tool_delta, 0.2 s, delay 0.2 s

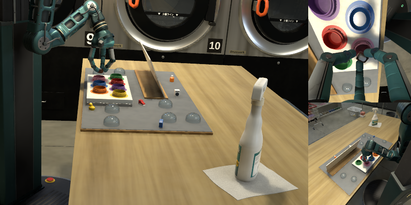R -182 465 1841, 0 100 -1, -87 0 48, 21, tips 0 -18 151, 17 10 152, -17 10 152. Base. Camera 560, 2 31 95, 100 -8 0

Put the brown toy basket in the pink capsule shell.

R500502519500500500497t500500500i498498499m502498499 B500500500
